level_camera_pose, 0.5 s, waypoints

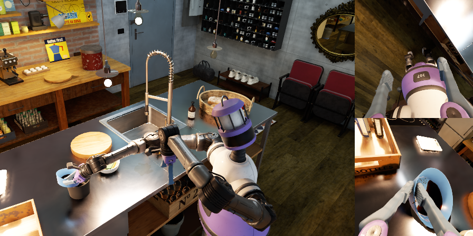R -495 1022 1065, -79 61 6, 1 -9 100, 2. L 0 849 958, 0 100 0, -29 0 96, 100. Camera 1190, 3 51 86, 100 -5 0
R376756516421561506501491600002 L500712490500600500471500596100

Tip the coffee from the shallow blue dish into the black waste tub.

R378753519413550497501508600000
